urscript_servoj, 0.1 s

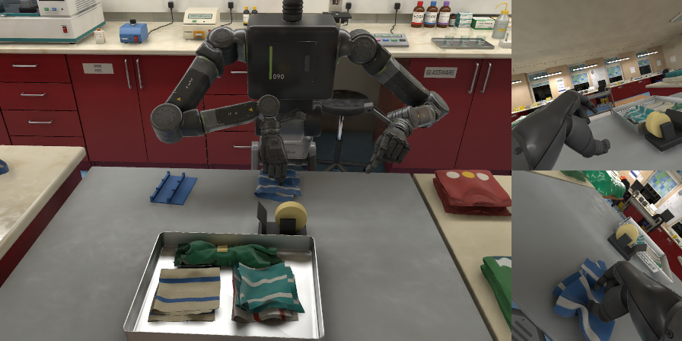R joints 57 31 -91 136 17 -97 86, 311 -38 817, 0 0 -100, 98 20 0, 10, tips 15 28 124, 16 63 125, 6 44 73, -10 40 65, -21 39 59. L joints 6 52 -14 127 21 -24 54, 480 195 966, 57 -53 -63, -74 0 -67, 37, tips 15 -11 124, 15 -83 125, 7 -43 74, -10 -40 66, -21 -39 59. Torso joints 274. Base. Camera 1451 -80 1520, -86 -2 -51, -2 100 0
servoj([1.0021, 0.5344, -1.5911, 2.3686, 0.2983, -1.6924, 1.5031]) # right
rq_move(228) # right
set_thumb([0.015, 0.028, 0.124]) # right
set_index([0.016, 0.063, 0.125]) # right
set_middle([0.006, 0.044, 0.073]) # right
set_ring([-0.010, 0.040, 0.065]) # right
set_little([-0.021, 0.039, 0.059]) # right
servoj([0.0978, 0.9078, -0.2411, 2.2176, 0.3634, -0.4141, 0.9504]) # left
rq_move(156) # left
set_thumb([0.015, -0.011, 0.124]) # left
set_index([0.015, -0.083, 0.125]) # left
set_middle([0.007, -0.043, 0.074]) # left
set_ring([-0.010, -0.040, 0.066]) # left
set_little([-0.021, -0.039, 0.059]) # left
set_torso([0.274])
set_base([0.000, 0.000, 0.0000])

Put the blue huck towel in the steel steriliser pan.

servoj([0.9954, 0.5184, -1.6002, 2.3643, 0.2868, -1.6975, 1.5040]) # right
rq_move(224) # right
set_thumb([0.015, 0.027, 0.124]) # right
set_index([0.016, 0.064, 0.125]) # right
set_ring([-0.010, 0.040, 0.064]) # right
set_ring([-0.010, -0.039, 0.065]) # left
set_little([-0.021, -0.039, 0.060]) # left
